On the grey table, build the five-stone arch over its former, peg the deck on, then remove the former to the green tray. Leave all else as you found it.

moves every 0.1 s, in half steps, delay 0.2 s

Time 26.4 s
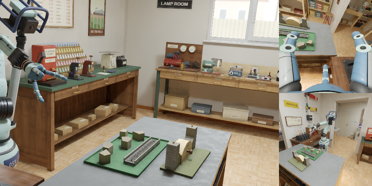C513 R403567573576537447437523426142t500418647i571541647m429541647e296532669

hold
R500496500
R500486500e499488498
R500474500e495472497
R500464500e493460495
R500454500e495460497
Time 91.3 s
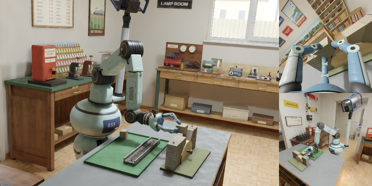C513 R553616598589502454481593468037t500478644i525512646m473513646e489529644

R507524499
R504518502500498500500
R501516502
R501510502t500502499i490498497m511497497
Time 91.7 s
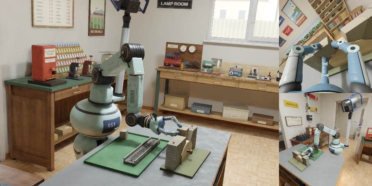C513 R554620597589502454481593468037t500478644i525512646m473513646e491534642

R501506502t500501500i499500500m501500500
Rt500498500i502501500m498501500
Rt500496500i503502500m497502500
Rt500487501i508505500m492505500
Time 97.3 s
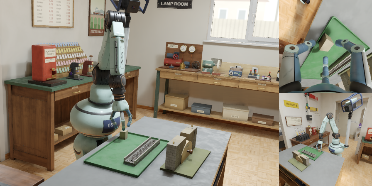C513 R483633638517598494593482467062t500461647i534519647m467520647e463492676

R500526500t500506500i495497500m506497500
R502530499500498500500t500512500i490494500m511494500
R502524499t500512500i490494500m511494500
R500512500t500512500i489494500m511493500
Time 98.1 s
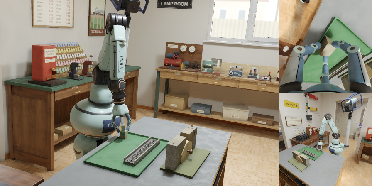C513 R483639638517598494593481468039t500478647i527515648m473515648e465496670

Rt500509495m520491491
Rt500506497
hold
Rt500504499
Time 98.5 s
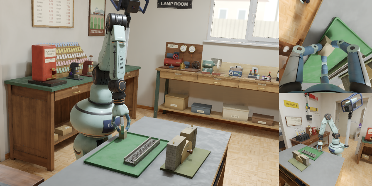C513 R483640638517598494593482468033t500482643i526511646m475510646e465496669

Ri481494493
R500498500
R500490500
R500480500500502500500t500504498
R502466499500512497500
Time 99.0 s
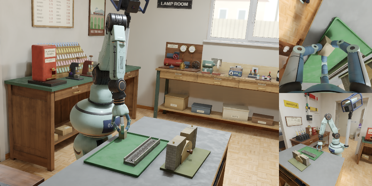C513 R483639638517598494593482468033t500481643i526510646m475510646e465496669

R503456497504522492500
R509454492507538486500
R517458486509552480500
R523466481512556477500
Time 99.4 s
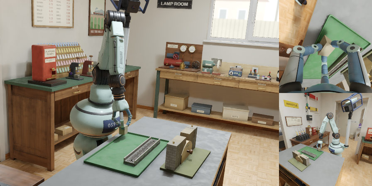C513 R484631638520598493587479456033t500481643i526510646m475510646e462492676

R526470476514554476500
R530472473515552474500
R531474472518554472500i481495492
R534476472520552471500m519495492
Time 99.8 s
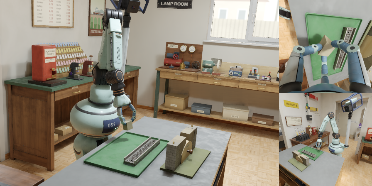C513 R490624633534594491557472423033t500481643i526510646m475510646e459490681

R535478471521550469500
R536480468523550471500i481495493
R536482468524550470500m520495493
R539482468526548468500
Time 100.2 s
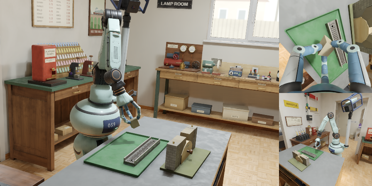C513 R498618627550586489516479404033t500481643i526510646m475510646e458490679

R539484468527544467500
R540486467529544469500
R542486466530544467500m520495492
R543486467533542465500
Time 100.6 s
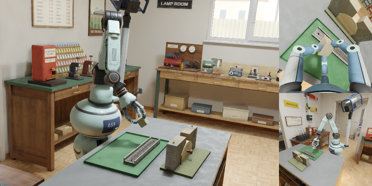C513 R507614620564575486478500402033t500481643i526510646m475510646e459493674

R542488466532540463500
R543490464532540463500
R548492463535538464500i481496492
R548494463536536462500
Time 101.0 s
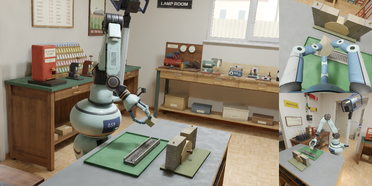C513 R516611612577561481453532418033t500481643i526510646m475510646e461496667

R548496463535536464500
R550496464535534461500i481496493m520496492
R550498464537532459500
R552502462537530459500
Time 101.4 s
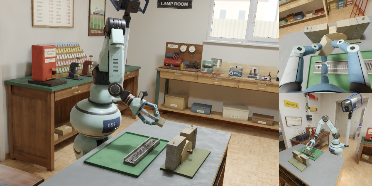C513 R527609603585545473448566446033t500482643i526511646m475510646e465502659

R553506464537528459500
R553512464537528457500
R552516465535526458500i480496493
R545522473530522465500
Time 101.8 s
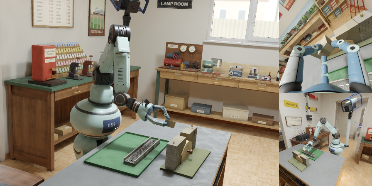C513 R539609594589527464464591479033t500482643i526511646m475510646e472511651

R536524481524516472500
R522518489514510483500
R510508497506504492500
hold
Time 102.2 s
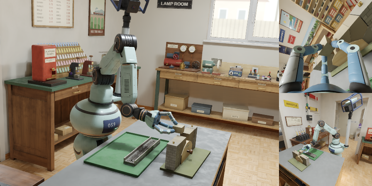C513 R548613588589514456486599503033t500482643i526511646m475510646e481522644

Rm521496492
hold
Rt500503499
R500504500
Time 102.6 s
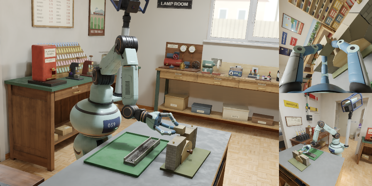C513 R549613588589513455489599505033t500482643i526511646m475510646e482524644

R503518500498500501500
R506530498495500504500
R506530498497500505500
R504526499498500504500
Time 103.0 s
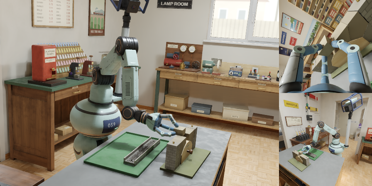C513 R549615588588513455488599505033t500482643i526511646m475510646e483525643

R501520502
R500516500t500502499i485495495m515495494
R500510500t500501500i495499499m506499499
Rt500499500i501501500m499501500
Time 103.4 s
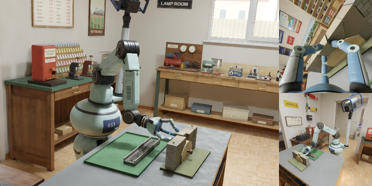C513 R550621588588514455485599503033t500482643i526511646m475510646e484529641

Rt500497500i502502500m497502500
Rt500495500i504503500m496503500
Rt500484502i509508500m491508500
Rt500484502i508507500m493507500
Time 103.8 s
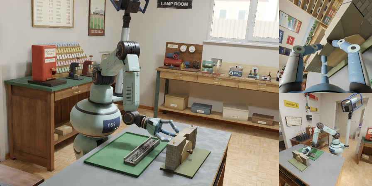C513 R550622588588514455485599503038t500480643i528512646m473511646e485530640

Rt500487502i503505500m496505500
hold
R496500501t500497501m500501500
R481500508
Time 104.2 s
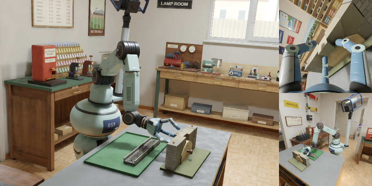C513 R550622588588514455485599503061t500463646i535519646m466518646e485530640

R466504518
R469526516
R484546506
R497552497
